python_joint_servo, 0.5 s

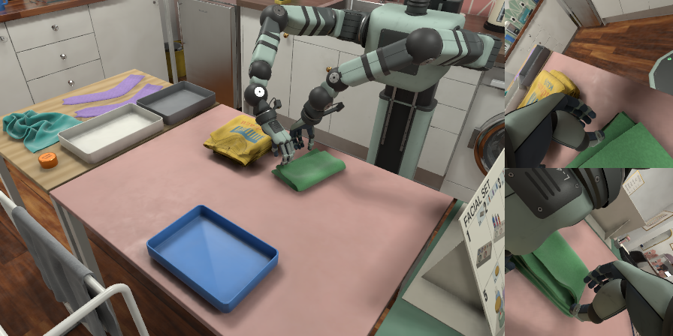R joints 105 33 47 77 15 -37 -101, 568 -137 865, 1 8 -100, 21 97 9, 40, tips 12 13 104, 18 65 105, 3 65 105, -11 66 102. L joints 108 -13 51 74 26 -30 -87, 443 -132 843, 3 24 -97, 18 95 24, 23, tips 12 -22 104, 18 -57 105, 3 -57 105, -11 -58 102. Torso joints 700. Base. Camera 1379 400 1534, -63 -51 -59, -63 78 0
right.servo_j([1.837, 0.580, 0.824, 1.347, 0.259, -0.638, -1.771])
right.gripper.move(0.040)
right.move_thumb(0.012, 0.013, 0.104)
right.move_index(0.018, 0.065, 0.105)
right.move_middle(0.003, 0.065, 0.105)
right.move_ring(-0.011, 0.066, 0.102)
left.servo_j([1.886, -0.222, 0.894, 1.296, 0.450, -0.517, -1.518])
left.gripper.move(0.023)
left.move_thumb(0.012, -0.022, 0.104)
left.move_index(0.018, -0.057, 0.105)
left.move_middle(0.003, -0.057, 0.105)
left.move_ring(-0.011, -0.058, 0.102)
torso.move(0.700)
base.move(0.000, 0.000, 0.000)

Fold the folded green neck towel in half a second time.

right.servo_j([1.879, 0.589, 0.837, 1.378, 0.283, -0.619, -1.724])
right.move_middle(0.003, 0.066, 0.105)
left.servo_j([1.896, 0.022, 1.008, 1.520, 0.420, -0.351, -1.459])
left.gripper.move(0.030)
left.move_thumb(0.012, -0.017, 0.104)
left.move_index(0.018, -0.062, 0.105)
left.move_middle(0.003, -0.061, 0.106)
left.move_ring(-0.011, -0.062, 0.102)
